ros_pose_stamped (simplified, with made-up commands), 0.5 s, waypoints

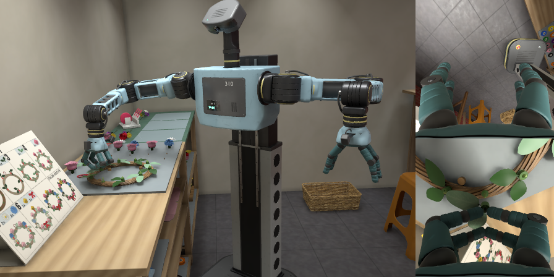R 452 -365 79, 11 1 -99, -14 99 0, 3, tips 19 -9 109, 19 11 109, -19 6 108, -19 -6 108. L 203 500 159, 0 0 -100, 0 -100 0, 112, tips 19 66 131, 19 -66 131, -19 -66 131, -19 66 131. Base. Camera 1173 764 513, -76 -61 -25, -62 79 -5
right_pose: {position: {x: 0.4522, y: -0.3649, z: 0.0794}, orientation: {x: -0.071, y: 0.996, z: 0.004, w: 0.056}}
right_gripper: {position: 0.0034}
right_thumb: {thumb_x: 0.0186, thumb_y: -0.0090, thumb_z: 0.1092}
right_index: {index_x: 0.0186, index_y: 0.0106, index_z: 0.1094}
right_middle: {middle_x: -0.0186, middle_y: 0.0061, middle_z: 0.1078}
right_ring: {ring_x: -0.0186, ring_y: -0.0055, ring_z: 0.1077}
left_pose: {position: {x: 0.2025, y: 0.5001, z: 0.1589}, orientation: {x: 1.000, y: 0.000, z: -0.001, w: 0.000}}
left_gripper: {position: 0.1117}
left_thumb: {thumb_x: 0.0186, thumb_y: 0.0661, thumb_z: 0.1310}
left_index: {index_x: 0.0186, index_y: -0.0661, index_z: 0.1310}
left_middle: {middle_x: -0.0186, middle_y: -0.0661, middle_z: 0.1310}
left_ring: {ring_x: -0.0186, ring_y: 0.0661, ring_z: 0.1310}
base: {forward: 0.0000, left: 0.0000, turn_left: 0.000}

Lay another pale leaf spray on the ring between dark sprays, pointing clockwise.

right_pose: {position: {x: 0.4510, y: -0.3689, z: 0.0700}, orientation: {x: 0.003, y: 0.999, z: 0.001, w: 0.051}}
right_gripper: {position: 0.0003}
right_thumb: {thumb_x: 0.0186, thumb_y: -0.0041, thumb_z: 0.1060}
right_index: {index_x: 0.0186, index_y: 0.0026, index_z: 0.1041}
right_middle: {middle_x: -0.0186, middle_y: 0.0013, middle_z: 0.1047}
right_ring: {ring_x: -0.0186, ring_y: -0.0008, ring_z: 0.1046}
left_pose: {position: {x: 0.2025, y: 0.5002, z: 0.1588}, orientation: {x: 1.000, y: 0.000, z: 0.000, w: 0.000}}
